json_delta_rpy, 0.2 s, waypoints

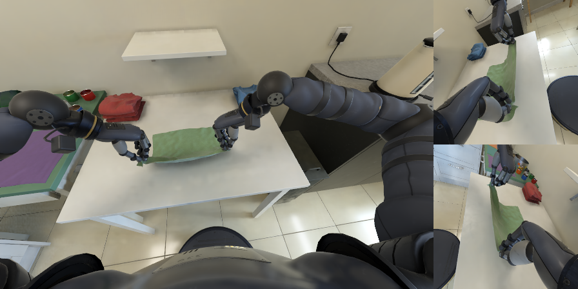R 401 -52 173, -17 -2 -98, 46 88 -10, 0, tips 14 38 125, 22 49 125, 4 49 125, -13 47 122, -28 49 110. L 372 211 173, -17 -2 -98, -54 84 8, 0, tips 15 -41 122, 21 -54 125, 4 -51 124, -13 -48 122, -28 -50 109. Base. Camera 124 -5 551, 60 -4 -80, -7 -100 0

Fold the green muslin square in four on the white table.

{"right": {"position": {"x": 14.4, "y": 1.6, "z": -3.1}, "rotation": {"roll": -0.1, "pitch": 2.1, "yaw": 0.2}, "thumb": {"thumb_x": 1.5, "thumb_y": 11.5, "thumb_z": -3.5}, "index": {"index_x": -0.9, "index_y": -6.0, "index_z": -2.1}, "middle": {"middle_x": 0.3, "middle_y": -2.7, "middle_z": -1.4}, "ring": {"ring_x": 0.0, "ring_y": 0.7, "ring_z": 0.0}, "little": {"little_x": 0.1, "little_y": 0.4, "little_z": 0.0}}, "left": {"position": {"x": 14.2, "y": 1.2, "z": -3.1}, "rotation": {"roll": 0.1, "pitch": 2.1, "yaw": 0.0}, "thumb": {"thumb_x": 1.3, "thumb_y": -4.1, "thumb_z": -1.3}, "index": {"index_x": 0.2, "index_y": 4.5, "index_z": -1.4}, "middle": {"middle_x": 0.0, "middle_y": 0.3, "middle_z": -0.1}, "ring": {"ring_x": 0.0, "ring_y": 0.1, "ring_z": 0.0}, "little": {"little_x": 0.1, "little_y": 0.0, "little_z": 0.0}}, "base": {"forward": -0.1, "left": 0.0, "turn_left": 0.0}}
